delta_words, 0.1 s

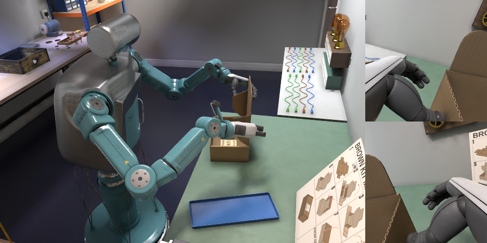R 202 647 957, 31 57 76, 92 0 -38, 61, tips 15 9 124, 21 85 125, 4 84 125. L 233 648 1215, 13 57 -81, -99 0 -16, 60, tips 15 -9 124, 21 -84 125, 4 -84 125. Base. Camera 1582, -4 52 85, 100 8 0

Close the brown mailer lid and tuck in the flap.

R left 2 near 16 cw 1t500500500i500500500m500500500 L right 2 away 15 ccw 1 close 1t500499500i500500500m500500500 B500500500
